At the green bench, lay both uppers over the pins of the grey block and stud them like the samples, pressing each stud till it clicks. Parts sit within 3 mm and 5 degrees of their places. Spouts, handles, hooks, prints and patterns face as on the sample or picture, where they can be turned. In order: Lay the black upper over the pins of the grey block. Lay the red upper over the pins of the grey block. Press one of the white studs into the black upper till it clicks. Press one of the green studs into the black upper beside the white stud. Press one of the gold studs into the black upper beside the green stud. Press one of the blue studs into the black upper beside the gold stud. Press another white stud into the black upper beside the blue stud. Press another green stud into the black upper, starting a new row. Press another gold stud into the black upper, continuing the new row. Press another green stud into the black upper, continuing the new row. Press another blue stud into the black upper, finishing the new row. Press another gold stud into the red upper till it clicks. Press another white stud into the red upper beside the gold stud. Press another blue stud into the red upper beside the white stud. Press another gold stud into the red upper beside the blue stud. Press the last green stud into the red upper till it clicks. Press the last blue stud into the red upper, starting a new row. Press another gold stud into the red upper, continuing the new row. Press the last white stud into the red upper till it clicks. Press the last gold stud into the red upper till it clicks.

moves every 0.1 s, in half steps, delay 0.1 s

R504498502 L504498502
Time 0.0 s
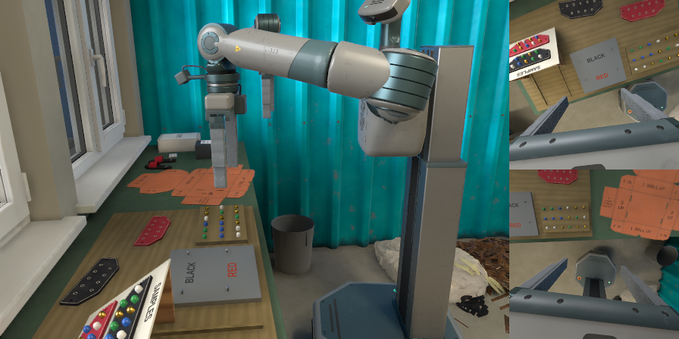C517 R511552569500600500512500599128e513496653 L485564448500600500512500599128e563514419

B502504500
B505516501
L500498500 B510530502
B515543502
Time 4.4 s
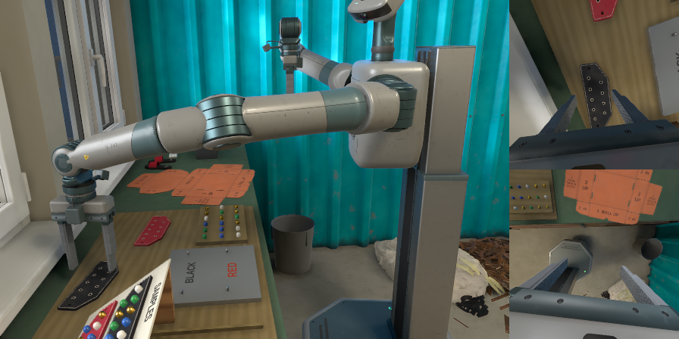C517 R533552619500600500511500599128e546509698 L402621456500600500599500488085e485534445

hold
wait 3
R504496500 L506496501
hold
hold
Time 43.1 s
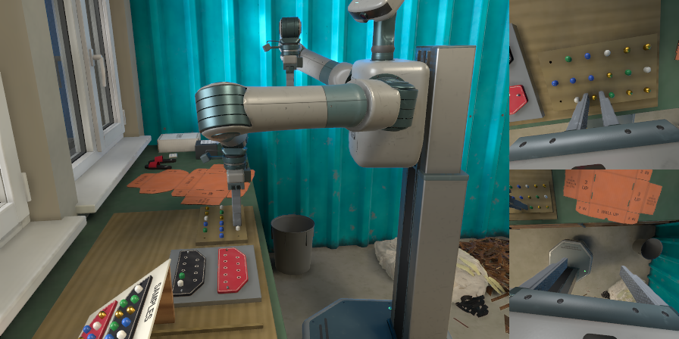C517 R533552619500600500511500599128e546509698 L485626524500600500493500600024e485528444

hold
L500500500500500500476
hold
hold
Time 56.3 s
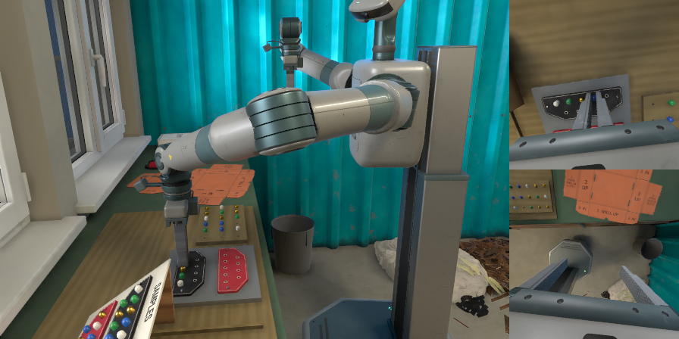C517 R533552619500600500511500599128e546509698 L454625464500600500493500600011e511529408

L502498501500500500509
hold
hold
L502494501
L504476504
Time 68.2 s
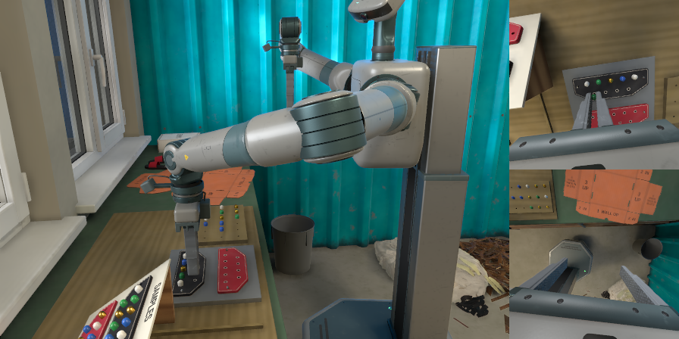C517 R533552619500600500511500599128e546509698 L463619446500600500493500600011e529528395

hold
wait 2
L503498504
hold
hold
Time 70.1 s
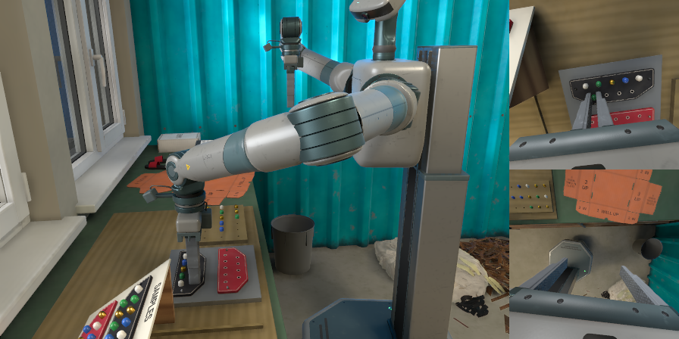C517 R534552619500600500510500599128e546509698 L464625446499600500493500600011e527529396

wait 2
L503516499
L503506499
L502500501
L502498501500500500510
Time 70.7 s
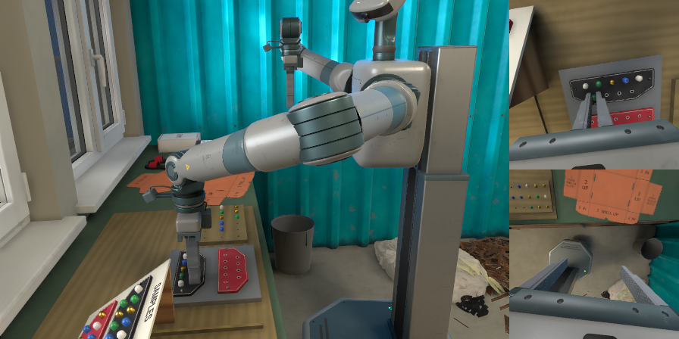C517 R533552619500600500511500599128e546510698 L464625446500600500493500600011e527530396

L502496501500500500509
hold
hold
L504494502
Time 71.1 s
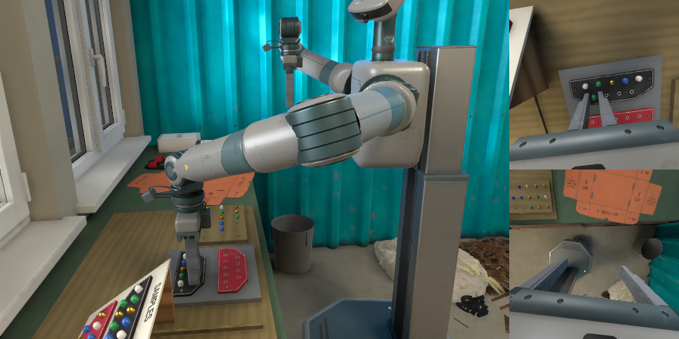C517 R533552619500600500511500599128e546509698 L463625446500600500493500600020e527529396

L504476506
L505456516500500500504
L506452550
L510460586e459480528
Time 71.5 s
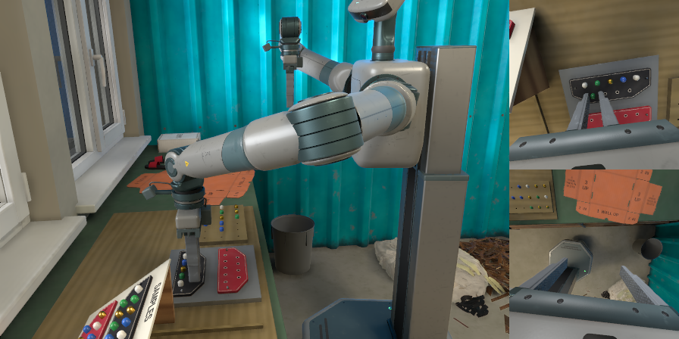C517 R533551619500600500511500599128e546509698 L464622447500600500493500600024e528529396

L512478618e433476549
L514488632
L514496640
L516498641
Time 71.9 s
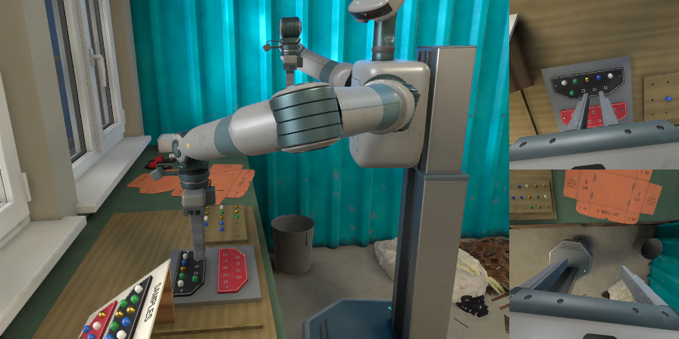C517 R533552619500600500511500599128e546509698 L465617466500600500493500600024e516524405

L516498641e412492585
L516498641e414490591
L516498641e415488601
L515498642
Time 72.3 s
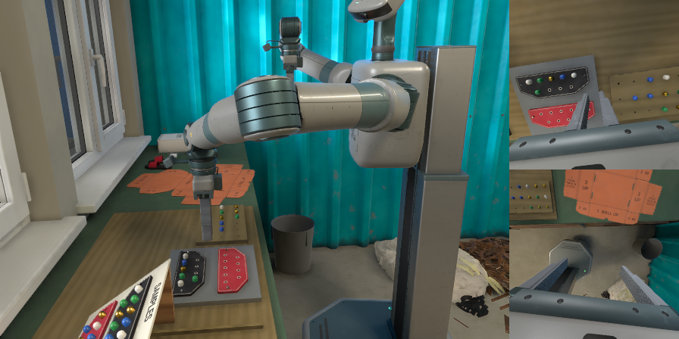C517 R533551619500600500511500599128e546509698 L468617490500600499493501600024e501522420

L516498641
L516498641
L517500639e434500621
L516504636
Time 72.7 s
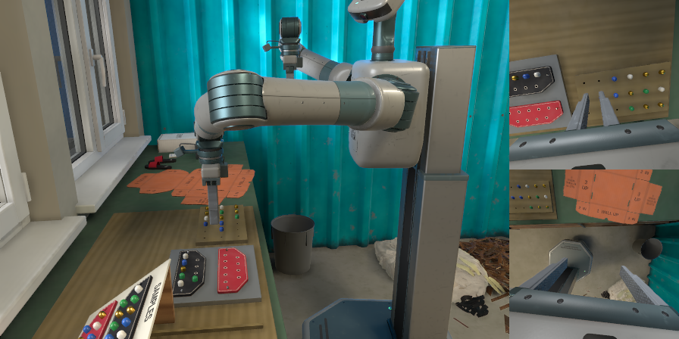C517 R533552619500600500511500599128e546509698 L470617511500600499493501600024e491522434

L513514612
L511526584
L506534546
L503536520
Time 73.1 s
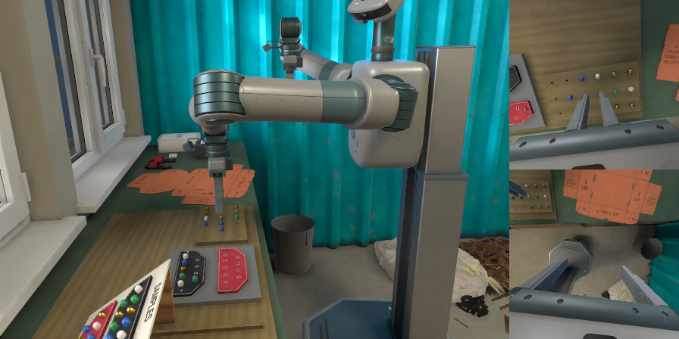C517 R533552619500600500511500599128e546509698 L472619531500600499493501600024e483523452

L501530503
L503524499
L503514499
hold
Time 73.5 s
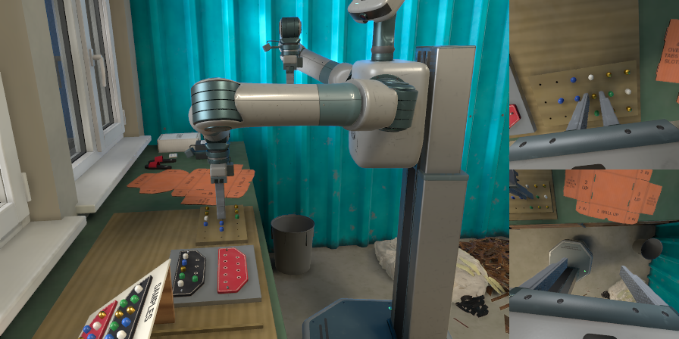C517 R533552619500600500511500599128e546509698 L472625534500600500493500600024e481528455

L501502498
hold
hold
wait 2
L502500496
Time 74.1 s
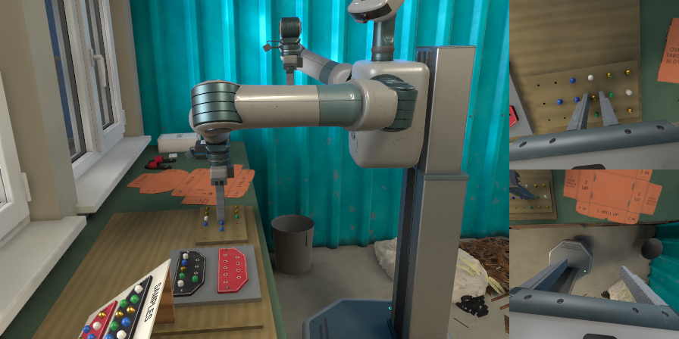C517 R533552619500600500511500599128e546509698 L472626534500600500493500600024e481528455

hold
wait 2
L501498498500500500476
hold
hold
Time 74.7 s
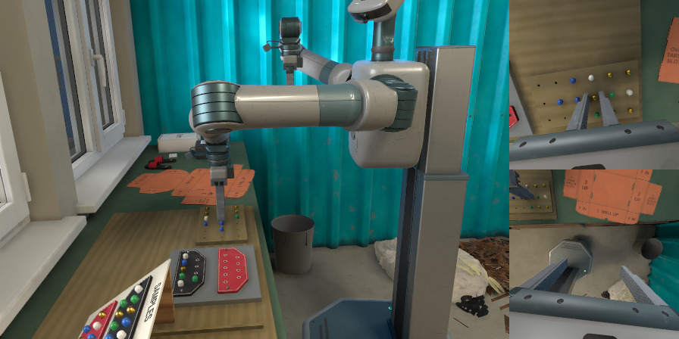C517 R533552619500600500511500599128e546509698 L472626534500600500493500600012e481528455

hold
L504494497
L503474495
L502450487e507466486
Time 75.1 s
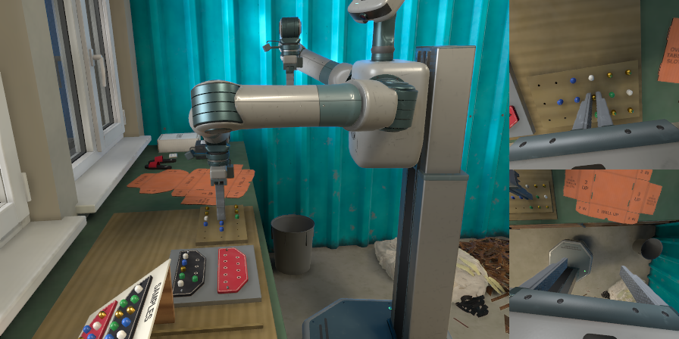C517 R533552619500600500511500599128e546509698 L472625534500600500493500600011e482528454

L497440458e518460460
L493446429e530464432
L491468399e542482405
L489484380e550490397
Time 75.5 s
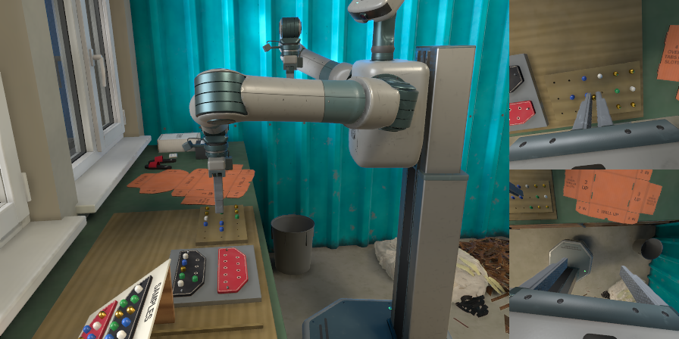C517 R533552619500600500511500599128e546509698 L471617526500600500493500600011e484522449

L487494370
L488498368
L488498368
L487498370
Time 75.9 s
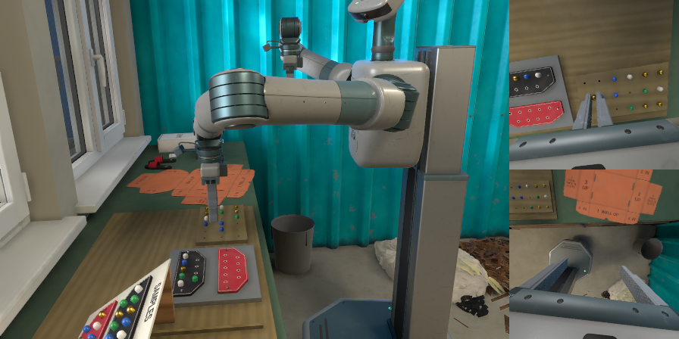C517 R533552619500600500511500599128e546509698 L469616505500600501493499600011e494521430

L487498370e572504411
L485498369
L485498369
L487498370
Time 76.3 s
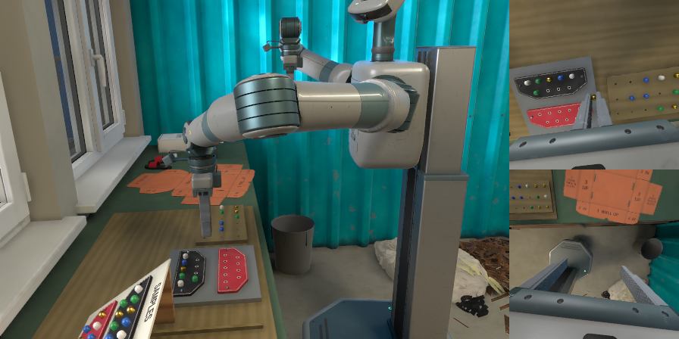C517 R533552619500600500511500599128e546510698 L466616480500600501493499600011e509523411

L487500370e570512437
L488502373e566510446
L491510394
L493518420
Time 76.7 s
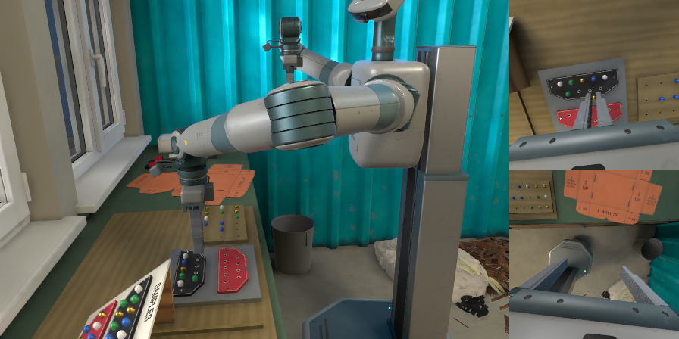C517 R533552619500600500511500599128e546509698 L464617459500600501493499600011e521525400

L496516455
L499512479
hold
hold
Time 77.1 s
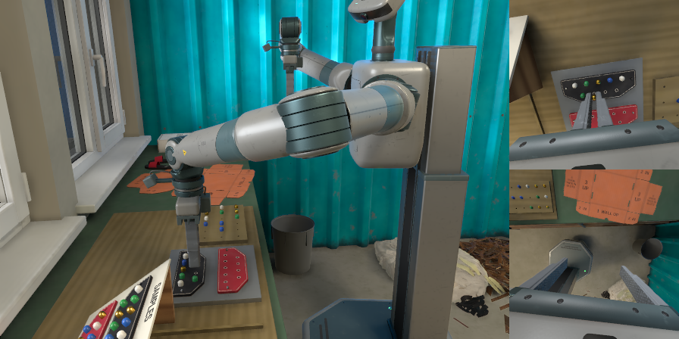C517 R533552619500600500511500599128e546509698 L463619453500600500493500600011e524527399

hold
L502498501
hold
L501498503
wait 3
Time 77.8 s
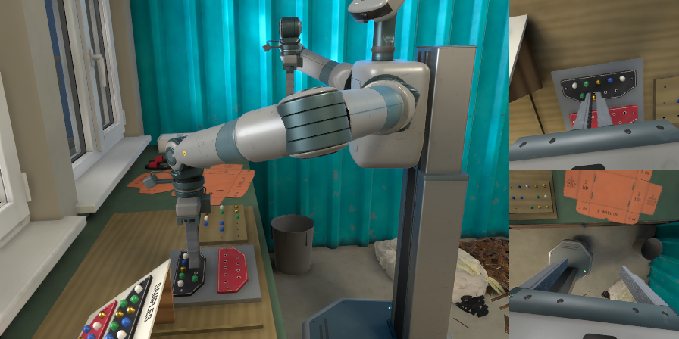C517 R533552619500600500511500599128e546509698 L463619453500600500493500600011e524527399

L501510503
L501522503
L501526503
L502522501
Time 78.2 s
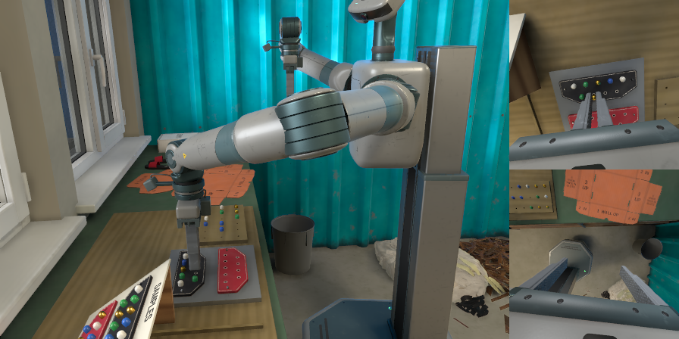C517 R533552619500600500511500599128e546509698 L463622454500600500493500600011e523528399

L502518501
L503520499
L505528498
L506538496
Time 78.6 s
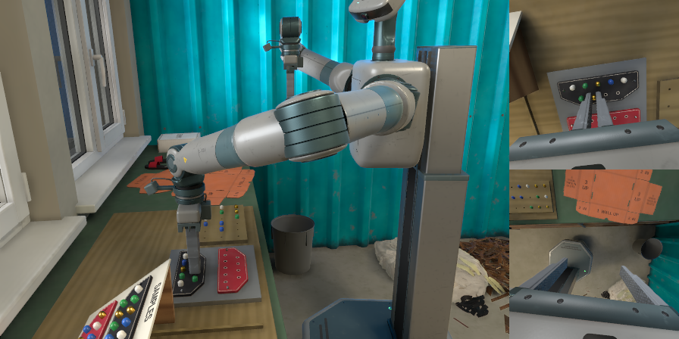C517 R534551619500600500510500599128e546509698 L463624454499600500493500600012e522529399

L506538496
hold
hold
hold
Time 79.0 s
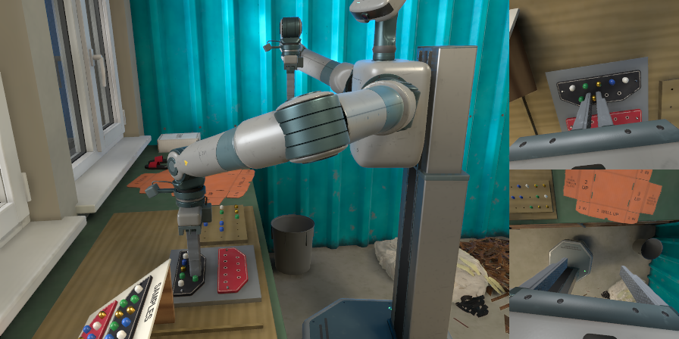C517 R534552619500600500510500599128e546510698 L463625454500600500493500600011e522530399

L503516499
L502506501
L502500501e496496503
L502498501500500500510e496492503
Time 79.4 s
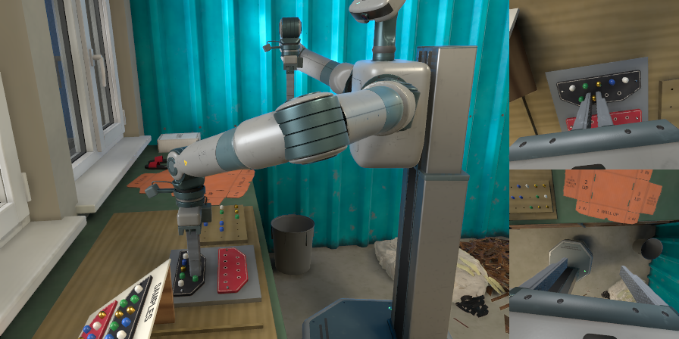C517 R533552619500600500511500599128e546510698 L463625454500600500493500600011e522530399

L502498501500500500509
hold
hold
L504494502
L502482501
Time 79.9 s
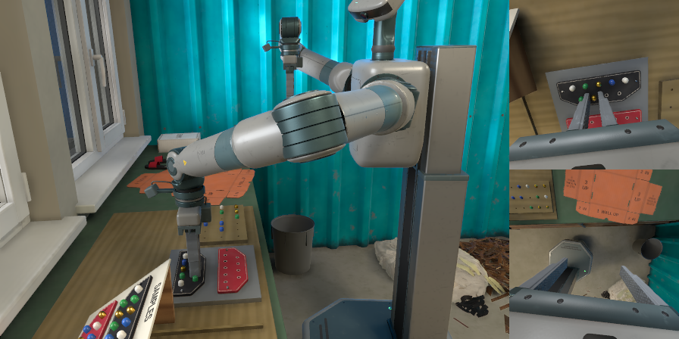C517 R533552619500600500511500599128e546509698 L463625454500600500493500600020e522529400

L502470501
L500470500
L502480501500500500480
hold
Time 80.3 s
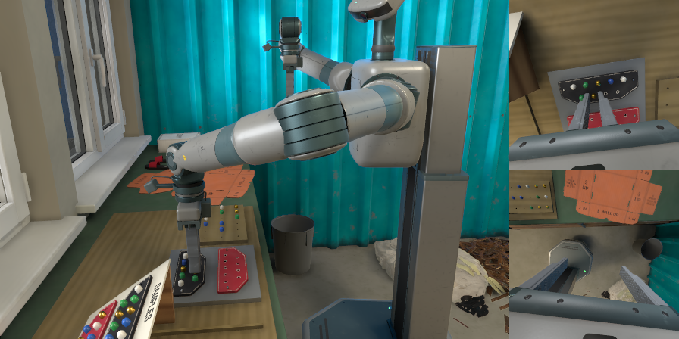C517 R533551619500600500511500599128e546509698 L463622454500600500493500600020e523528399

L500498500
L500506500
L503516499
L505534498
